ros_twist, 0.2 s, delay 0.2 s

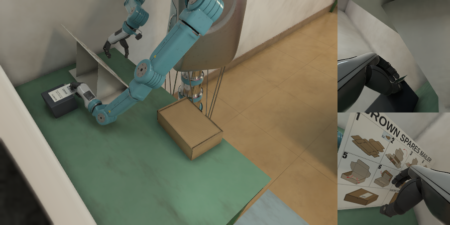R 383 19 163, 5 0 -100, 100 -4 5, 65, tips 15 7 125, 21 87 125, 4 87 126. L 581 159 76, 67 -60 -43, -27 34 -90, 13, tips 15 -32 124, 21 -60 126, 4 -61 125. Base. Camera 254 1029 849, -8 -67 -74, -99 10 2

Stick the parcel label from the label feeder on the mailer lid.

right_twist: {linear: {x: 0.000, y: 0.000, z: 0.000}, angular: {x: 0.00, y: 0.00, z: 0.00}}
right_gripper: {position: 0.065}
right_thumb: {thumb_x: 0.000, thumb_y: 0.000, thumb_z: 0.000}
right_index: {index_x: 0.000, index_y: 0.000, index_z: 0.000}
right_middle: {middle_x: 0.000, middle_y: 0.000, middle_z: 0.000}
left_twist: {linear: {x: 0.000, y: 0.000, z: 0.000}, angular: {x: 0.00, y: 0.00, z: 0.00}}
left_gripper: {position: 0.000}
left_thumb: {thumb_x: 0.000, thumb_y: -0.017, thumb_z: 0.000}
left_index: {index_x: 0.000, index_y: 0.003, index_z: -0.001}
left_middle: {middle_x: 0.000, middle_y: 0.018, middle_z: 0.000}
cmd_vel: {linear: {x: 0.000, y: 0.000}, angular: {z: 0.00}}
